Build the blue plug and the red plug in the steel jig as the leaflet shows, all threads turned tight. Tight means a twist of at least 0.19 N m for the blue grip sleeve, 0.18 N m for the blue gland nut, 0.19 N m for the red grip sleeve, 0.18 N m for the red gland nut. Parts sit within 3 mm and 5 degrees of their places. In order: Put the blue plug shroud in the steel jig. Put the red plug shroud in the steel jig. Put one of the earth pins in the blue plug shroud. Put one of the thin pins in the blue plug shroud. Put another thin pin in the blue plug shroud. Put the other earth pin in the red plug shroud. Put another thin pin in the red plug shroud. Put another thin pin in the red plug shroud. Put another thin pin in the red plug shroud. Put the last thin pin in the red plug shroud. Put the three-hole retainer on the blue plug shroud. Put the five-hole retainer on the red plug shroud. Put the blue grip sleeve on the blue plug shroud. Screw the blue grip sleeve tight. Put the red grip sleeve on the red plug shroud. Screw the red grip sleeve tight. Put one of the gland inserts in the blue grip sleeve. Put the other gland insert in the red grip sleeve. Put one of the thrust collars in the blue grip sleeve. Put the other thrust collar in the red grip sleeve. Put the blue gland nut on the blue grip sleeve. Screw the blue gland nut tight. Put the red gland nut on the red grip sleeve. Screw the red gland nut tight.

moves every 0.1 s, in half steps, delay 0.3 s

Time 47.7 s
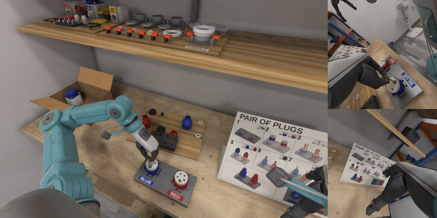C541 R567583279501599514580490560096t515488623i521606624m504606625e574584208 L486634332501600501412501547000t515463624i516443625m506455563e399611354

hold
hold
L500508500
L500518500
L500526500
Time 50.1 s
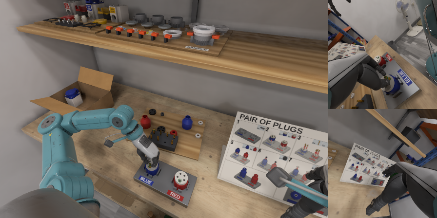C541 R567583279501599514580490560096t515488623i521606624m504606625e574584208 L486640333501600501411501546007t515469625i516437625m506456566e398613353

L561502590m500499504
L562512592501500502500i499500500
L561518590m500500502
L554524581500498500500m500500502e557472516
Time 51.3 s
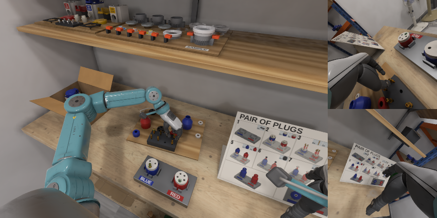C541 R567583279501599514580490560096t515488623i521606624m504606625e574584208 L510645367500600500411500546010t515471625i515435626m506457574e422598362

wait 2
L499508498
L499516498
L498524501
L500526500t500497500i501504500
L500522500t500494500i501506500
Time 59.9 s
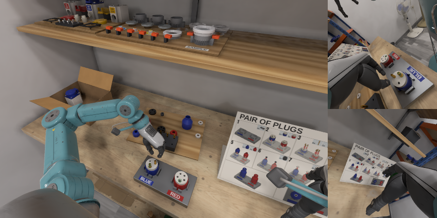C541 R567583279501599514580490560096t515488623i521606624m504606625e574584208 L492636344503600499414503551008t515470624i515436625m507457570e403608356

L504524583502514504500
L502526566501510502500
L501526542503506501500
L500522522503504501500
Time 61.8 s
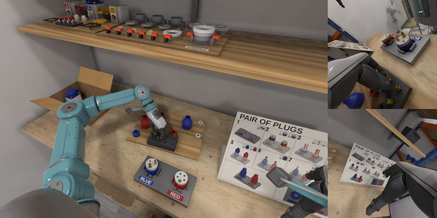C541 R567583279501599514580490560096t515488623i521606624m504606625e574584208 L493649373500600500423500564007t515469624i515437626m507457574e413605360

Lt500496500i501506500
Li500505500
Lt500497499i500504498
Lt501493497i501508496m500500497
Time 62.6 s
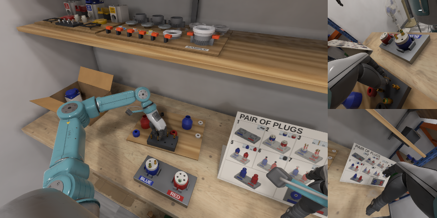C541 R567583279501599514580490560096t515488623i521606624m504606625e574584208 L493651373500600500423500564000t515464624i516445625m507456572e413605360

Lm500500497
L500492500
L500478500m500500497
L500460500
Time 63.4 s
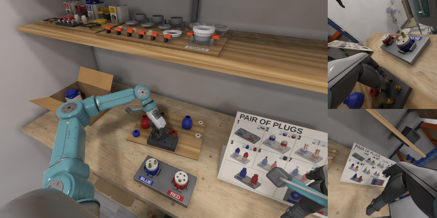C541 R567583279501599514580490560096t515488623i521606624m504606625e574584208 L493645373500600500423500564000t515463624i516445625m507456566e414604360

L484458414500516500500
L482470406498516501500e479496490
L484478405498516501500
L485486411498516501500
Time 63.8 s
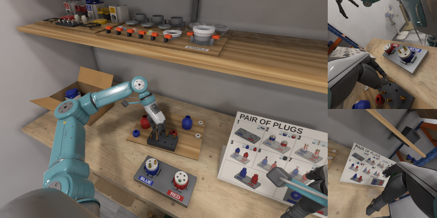C541 R567583279501599514580490560096t515488623i521606624m504606625e574584208 L491632362500600501428500569000t515463624i516445625m507455563e411603359

L488498426498512501500
L492506448497508499500
L495514471
L496514488500502500500
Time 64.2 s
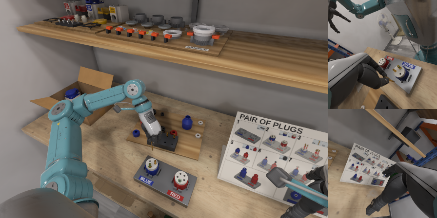C541 R567583279501599514580490560096t515488623i521606624m504606625e574584208 L488628343500600501436499577000t515463624i516445625m507455563e408603358

hold
hold
hold
hold
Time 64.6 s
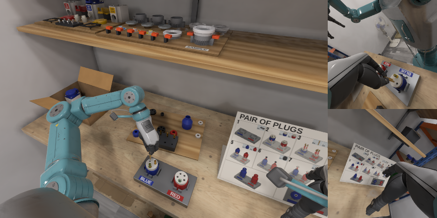C541 R567583279501599514580490560096t515488623i521606624m504606625e574584208 L486631338500600500438500578000t515463624i516445625m507455563e407604358

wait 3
L498506501501500497500
L495512503
L494516501502500499500
L498516501t502490497i501509497
L500514500
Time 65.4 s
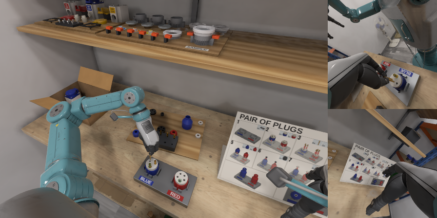C541 R567583279501599514580490560096t515488623i521606624m504606625e574584208 L486632338501600501438500578000t515463624i516445625m507455563e406605357

L500510500
hold
hold
hold
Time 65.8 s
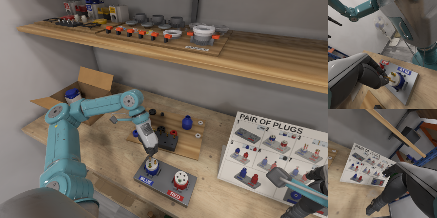C541 R567583279501599514580490560096t515488623i521606624m504606625e574584208 L486635338501600501438499578000t515463624i516445625m507455563e405605357

L500508500
L500516500
L500526500
L500532500
L500532500
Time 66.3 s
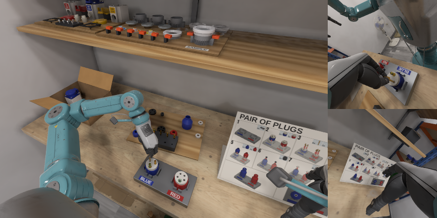C541 R567583279501599514580490560096t515488623i521606624m504606625e574584208 L486636338501600501438500578000t515463624i516445625m507455563e405606357

L500528500
L500522500
L500514500
L500508500
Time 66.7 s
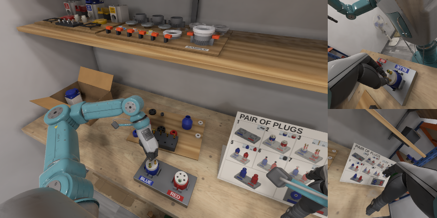C541 R567583279501599514580490560096t515488623i521606624m504606625e574584208 L486642338501600501438499578000t516463624i516445625m507455563e404607356

hold
hold
L500500500
hold
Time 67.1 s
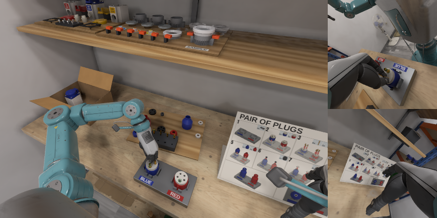C541 R567583279501599514580490560096t515488623i521606624m504606625e574584208 L486645338501600501438500578000t516463624i516445625m507455563e403607356

hold
hold
L500500500
hold
hold
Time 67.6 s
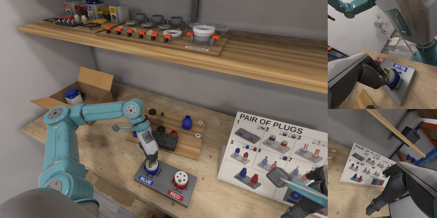C541 R567583279501599514580490560096t515488623i521606624m504606625e574584208 L486645338501600501438500578000t516463624i516445625m507455563e403607356

hold
L500502500t501493498i501507498
L500504500t500498499i500502499
Lt500501500i500499500
Lt500501500
Lt500502500i500498500
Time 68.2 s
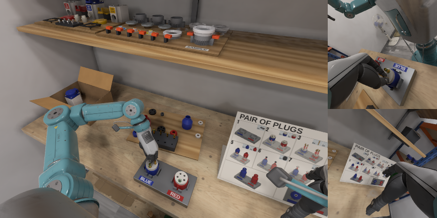C541 R567583279501599514580490560096t515488623i521606624m504606625e574584208 L486645338501600501438500578000t516463624i516445625m507455563e403607356

L500496500t500502500i499497500
L500480500t500505500i499494500m500500502
L503464505t500504500m500501505
L501460529t500502500m500501504
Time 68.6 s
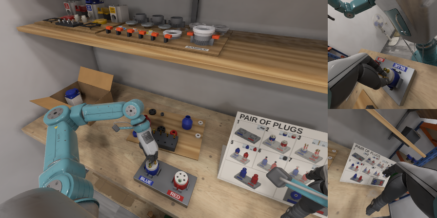C541 R567583279501599514580490560096t515488623i521606624m504606625e574584208 L486645338501600501438499578001t515466624i516443625m507455563e403608356

L502466557t500501500i500497500m499501507
L503478581t500503500i500497500m499500504
L503494595m500499504
L502504602498500501500m500500502
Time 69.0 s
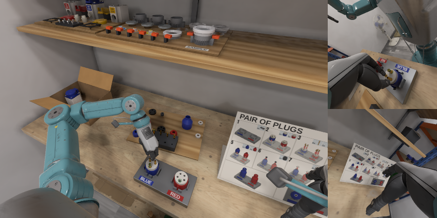C541 R567583279501599515580490560096t515488623i521606624m504606625e574584208 L486638342501600501438500578007t515469624i515438625m507456567e405606357

L502510602m500500502
L503516599m500500502
L503518595m500500502
L502522584501500502500
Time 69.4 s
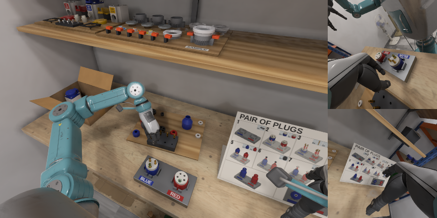C541 R567583279501599515580490560096t515488623i521606624m504606625e574584208 L487637362501600500438501578011t515472624i515435625m506456572e411604359

L502524566e538490513
L501524542
L500520522
L499514507
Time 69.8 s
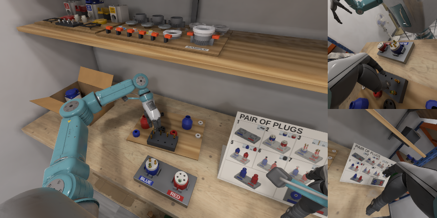C541 R567583279501599514580490560096t515488623i521606624m504606625e574584208 L487641380500600499438501578011t515472624i515435625m506457574e420603362

hold
hold
hold
hold
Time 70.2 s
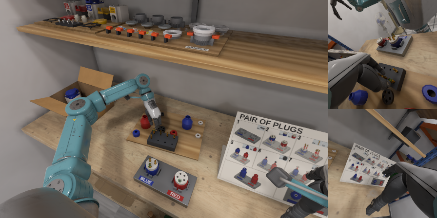C541 R567583279501599514580490560096t515488623i521606624m504606625e574584208 L487644385500600500438500579011t515472624i515435625m506457574e421603363

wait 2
L501508502
L501518502
L502526499
L500526500t500498500i500503500
L500522500t500496500i500505500
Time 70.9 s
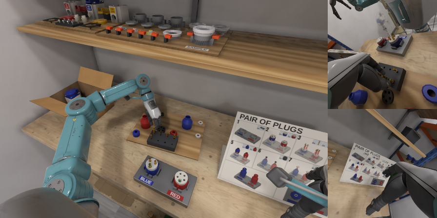C541 R567583279501599514580490560096t515488623i521606624m504606625e574584208 L487645385500600500438500578011t515472624i515435625m506457574e421603363

L500514500t500496500i500505500
L500508500t500496500i501506500
L500502500t500496500i501506500
Li501506500
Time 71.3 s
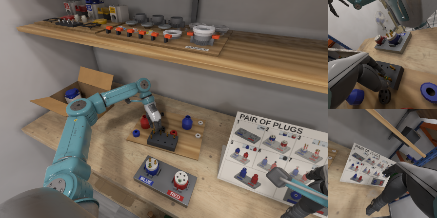C541 R567583279501599514580490560096t515488623i521606624m504606625e574584208 L488650385500600500438500578007t515470624i515438626m506457574e421604363

Lt500496500i501506500
Lt500499500i500503499
Lt500495498i500506497m500500499
Lt501490497i502510496m500500497
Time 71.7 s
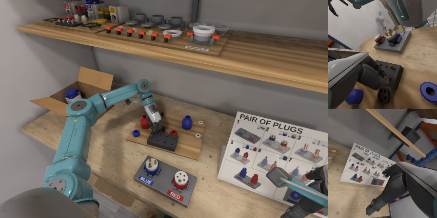C541 R567583279501599514580490560096t515488623i521606624m504606625e574584208 L488651385500600500438500578001t515466624i516444626m506456574e421604363

Lt501489496
Lt501489497i502510497m500500497
Li501511496m500500497
Lm500500497
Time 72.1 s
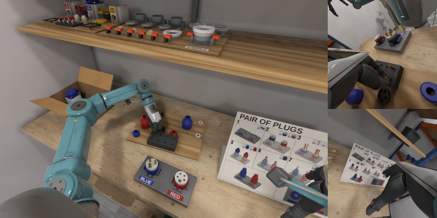C541 R567583279501599514580490560096t515488623i521606624m504606625e574584208 L488651385500600500438500578000t515466624i517445626m506456572e421604363

L500492500m500500497
L500478500
L500460500m500500497
L500444500
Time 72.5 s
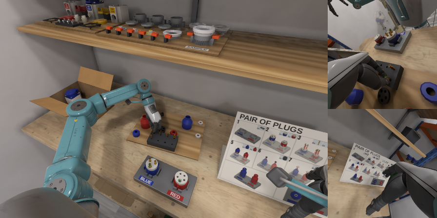C541 R567583279501599514580490560096t515488623i521606624m504606625e574584208 L488651385500600500438500578000t515465624i516445626m506456568e421604363

L507438483m500500497
L521442452
L533454423
Re499500498 L540468411i502510496m500499499e491488496
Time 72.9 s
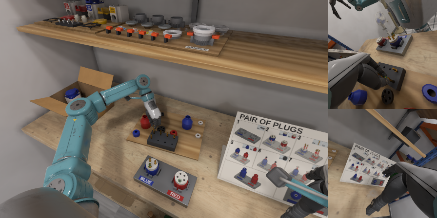C541 R567583279501599514580490560096t515488623i521606624m504606625e574584208 L488641384500600500438500578000t515465624i516445626m506456565e421602363

L540478406
L541482403
L543486403
L546488403
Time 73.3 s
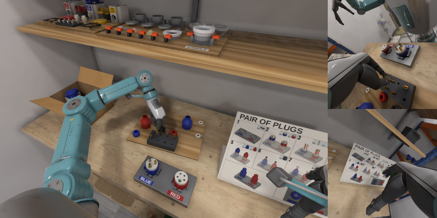C541 R567583279501599514580490560096t515488623i521606624m504606625e574584208 L495633369500600500438500578000t515465624i517445626m507456563e420600362

L543490403
L541490403
L541490403
L542492405
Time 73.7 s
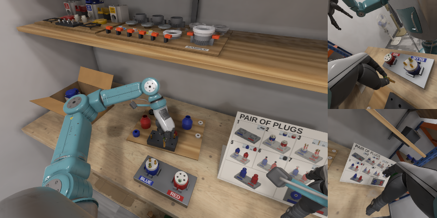C541 R567583279501599514580490560096t515488623i521606624m504606625e574584208 L503630348500600501438499578000t515465624i517445625m507455563e424598363

L539498413
L534504425
L524510445
L513514469
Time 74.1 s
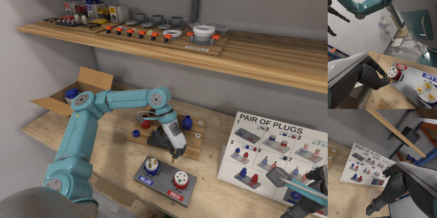C541 R567583279501599514580490560096t515488623i521606624m504606625e574584208 L512628328500600500438500578000t515465624i517445625m507455563e433595363

L506514486
hold
L500502500t502490497
hold
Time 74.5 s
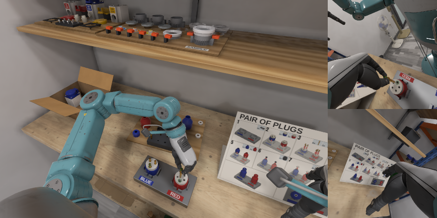C541 R567583279501599514580490560096t515488623i521606624m504606625e574584208 L516630318500600500438500578000t515465624i517445625m507455563e438595364

hold
hold
hold
hold
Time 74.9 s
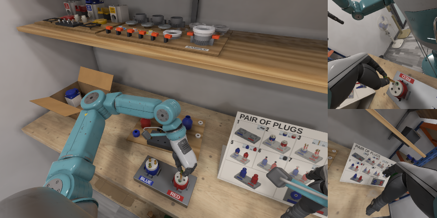C541 R567583279501599514580490560096t515488623i521606624m504606625e574584208 L516631317500600500438500578000t515465624i517445625m507455563e438595364

L498506501503500501500
L496512502504500500500
L496516500
L497514499
L500512500
L500508500
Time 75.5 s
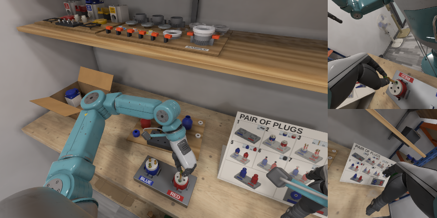C541 R567583279501599514580490560096t515488623i521606624m504606625e574584208 L516632318500600502438499578000t516465624i517445625m507455563e438596364

L500504500
hold
hold
L500506500
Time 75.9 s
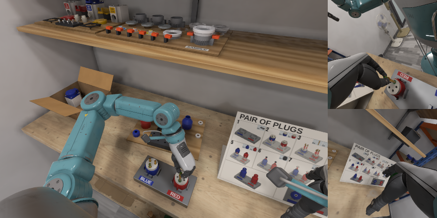C541 R567583279501599514580490560096t515488623i521606624m504606625e574584208 L515635318500600502438499578000t516465624i517445625m507455563e437596364

L500516500
L500528500
L500534500
L500532500t503489497
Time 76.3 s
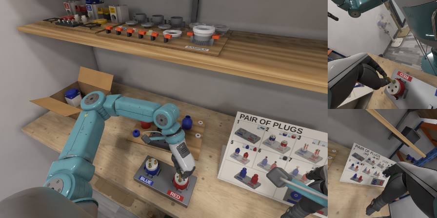C541 R567583279501599514580490560096t515488623i521606624m504606625e574584208 L516636318500600502438499578000t516465624i517445625m507455563e437597364

L500528500
L500522500
L500516500
hold
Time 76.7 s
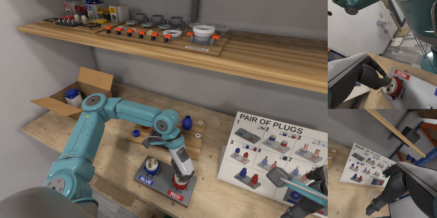C541 R567583279501599514580490560096t515488623i521606624m504606625e574584208 L516643318500600502438499578000t516465624i517445626m507455563e437600364

hold
Lt501492498i501507498
Lt500497499i500503499
Lt500501500i500499500
Lt500501500
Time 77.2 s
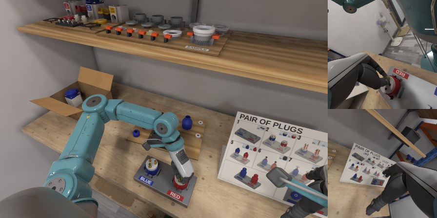C541 R567583279501599514580490560096t515488623i521606624m504606625e574584208 L516644318500600502438499578000t517465624i517445626m507455563e437600364

Lt500502500i500498500
L500496500t500502500i500498500
L500480500t500506500i499493500m500500502
L500464504t500504500m500499504
L499460530t499502500m500500505
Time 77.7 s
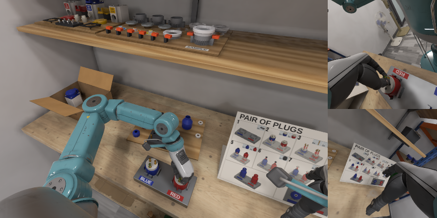C541 R567583279501599514580490560096t515488623i521606624m504606625e574584208 L515645318500600502438499578003t516467624i517443626m507455563e437600364

L496466560i499498500m500502507e481490498
L495480585m500502505e477496498
L495494598m500501504
L494502604
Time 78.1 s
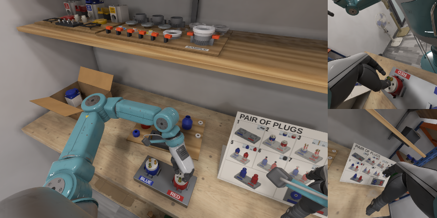C541 R567583279501599515580490560096t515488623i521606624m504606625e574584208 L515638322500600502438499578010t516471624i516436626m507455568e435598364

L494506604498500501500m500500502
L495508601
L495512601
L496514600
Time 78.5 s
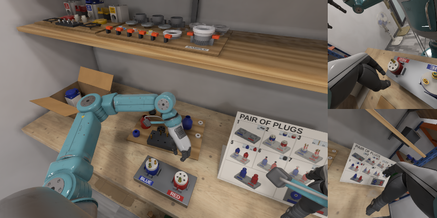C541 R567583279501599515580490560096t515488623i521606624m504606625e574584207 L515637342500600501438499578010t516471624i515436626m507457573e432600364

L496516596e523498502
L496520582
L497520566
L498522541500500500500
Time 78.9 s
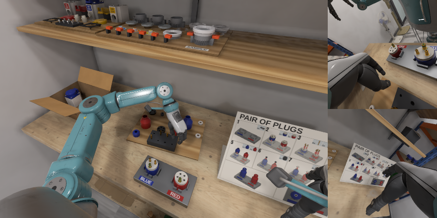C541 R567583279501599515580490560096t515488623i521606624m504606625e574584208 L514639363500600500438500578010t516471624i515436626m507457574e436602364

L497520521
L500512509
hold
hold
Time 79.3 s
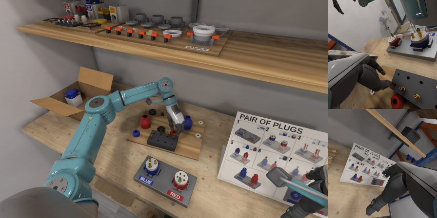C541 R567583279501599514580490560096t515488623i521606624m504606625e574584208 L513644375500600500438501579010t516471624i515436626m507457574e439603365

L499500498
hold
hold
hold
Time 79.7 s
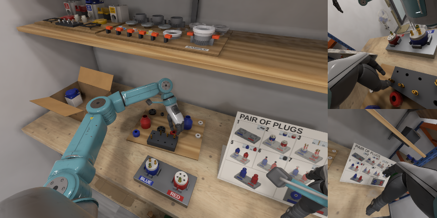C541 R567583279501599514580490560096t515488623i521606624m504606625e574584208 L513644376500600500438500579010t516471624i515436626m507457574e439603365

L500508500
L500516500
L500524500
L500528500t499497500i500504500
L500524500t500495500i501506500
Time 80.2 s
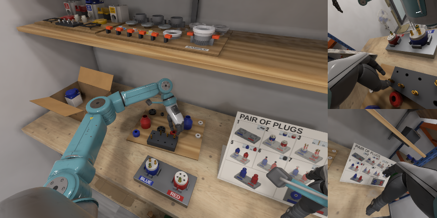C541 R567583279501599514580490560096t515488623i521606624m504606625e574584208 L513646376500600500438500579010t516471624i515436626m507457574e439604365

L500514500t500495500i501506500
L500506500t500495500i501507500
L500502500t500495500i501506500
Lt500495500i501507500
